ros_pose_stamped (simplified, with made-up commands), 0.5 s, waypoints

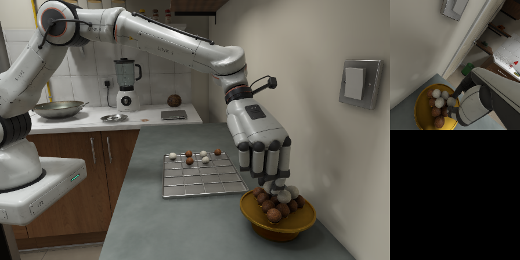R 804 -64 120, 9 3 -100, 43 -90 1, 11, tips 22 45 176, 21 91 178, 9 63 92, -15 60 81, -31 58 74. Base. Camera 727 -586 397, -16 94 -29, 99 16 -2
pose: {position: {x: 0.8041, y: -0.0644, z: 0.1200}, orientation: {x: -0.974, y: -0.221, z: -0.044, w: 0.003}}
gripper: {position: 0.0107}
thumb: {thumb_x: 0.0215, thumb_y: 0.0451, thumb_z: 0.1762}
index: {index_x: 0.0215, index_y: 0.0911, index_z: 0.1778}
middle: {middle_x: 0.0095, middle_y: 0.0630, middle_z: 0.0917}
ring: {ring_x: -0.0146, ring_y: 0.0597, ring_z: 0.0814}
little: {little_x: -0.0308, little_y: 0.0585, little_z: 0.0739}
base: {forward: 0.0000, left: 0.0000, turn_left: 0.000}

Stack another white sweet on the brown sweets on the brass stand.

pose: {position: {x: 0.8063, y: -0.0631, z: 0.1037}, orientation: {x: -0.974, y: -0.221, z: -0.045, w: 0.003}}
gripper: {position: 0.0094}
index: {index_x: 0.0215, index_y: 0.0907, index_z: 0.1778}
middle: {middle_x: 0.0094, middle_y: 0.0625, middle_z: 0.0923}
ring: {ring_x: -0.0148, ring_y: 0.0594, ring_z: 0.0815}
little: {little_x: -0.0300, little_y: 0.0582, little_z: 0.0743}
base: {forward: 0.0006, left: -0.0001, turn_left: 0.000}
